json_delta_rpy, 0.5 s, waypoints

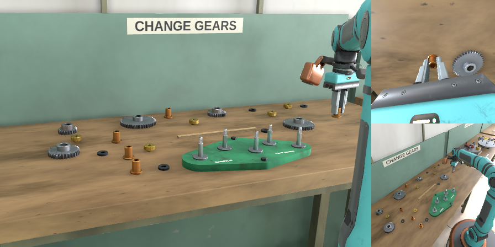R 509 -415 59, 0 0 -100, 0 100 0, 19. Base. Camera -344 660 408, 82 -49 -30, -51 -86 2

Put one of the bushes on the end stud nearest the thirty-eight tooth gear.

{"arm": {"position": {"x": -72.8, "y": 185.0, "z": 45.5}, "grip": 0.00}, "base": {"forward": 0.0, "left": 0.1, "turn_left": 0.0}}
